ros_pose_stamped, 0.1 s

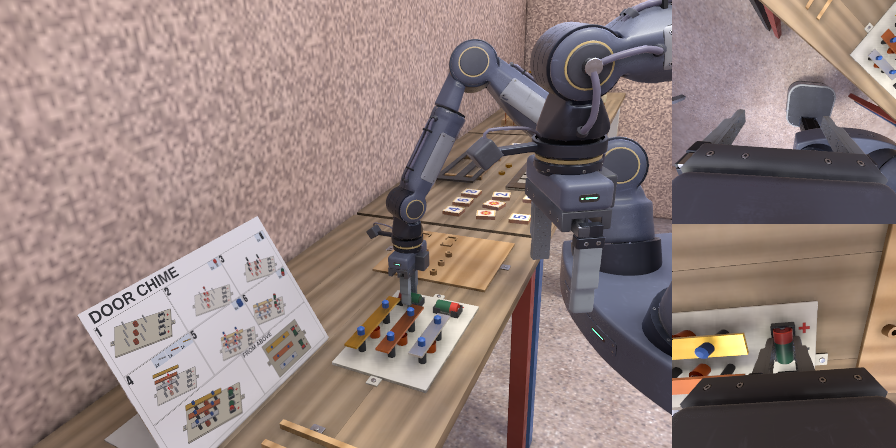R 463 -244 23, 0 0 -100, -50 -87 0, 25. L 349 303 359, 0 0 -100, 0 -100 0, 110. Base. Camera 561 829 651, 5 -92 -38, -100 -1 -9
right_pose: {position: {x: 0.4631, y: -0.2442, z: 0.0228}, orientation: {x: 0.966, y: -0.258, z: 0.002, w: 0.001}}
right_gripper: {position: 0.0248}
left_pose: {position: {x: 0.3488, y: 0.3032, z: 0.3590}, orientation: {x: 1.000, y: 0.000, z: 0.000, w: 0.000}}
left_gripper: {position: 0.1100}
base: {forward: 0.0000, left: 0.0000, turn_left: 0.000}

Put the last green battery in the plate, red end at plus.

right_pose: {position: {x: 0.4629, y: -0.2442, z: 0.0138}, orientation: {x: 0.966, y: -0.258, z: 0.001, w: 0.001}}
right_gripper: {position: 0.0000}
left_pose: {position: {x: 0.3493, y: 0.3029, z: 0.3589}, orientation: {x: 1.000, y: 0.000, z: -0.001, w: 0.000}}
base: {forward: 0.0002, left: -0.0001, turn_left: 0.000}
